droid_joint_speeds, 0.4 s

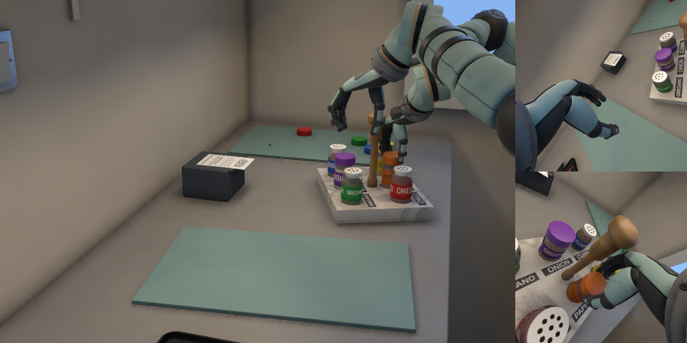R joints 126 52 -99 106 124 -119 170, 537 -144 106, 0 0 -100, 59 -80 0, 42, tips 13 11 104, 20 66 105, 4 66 104. L joints 117 64 -71 97 113 -92 75, 584 121 239, 1 -1 -100, -97 26 -1, 47, tips 13 -10 104, 20 -69 105, 6 -69 106. Torso joints 158. Base. Camera 452 1140 530, 28 -90 -35, -96 -29 -1

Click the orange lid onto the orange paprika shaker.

[-0.06, 0.33, 0.28, 0.14, -0.13, -0.05, -0.51, 0.24, 0.000, -0.023, 0.000, 0.000, 0.023, 0.000, 0.003, 0.024, 0.003, 0.01, 0.00, 0.00, 0.00, 0.01, -0.01, 0.00, 0.42, 0.000, 0.000, 0.000, 0.000, 0.000, 0.000, 0.000, 0.000, 0.000, -0.003, 0.000, 0.000, 0.000]
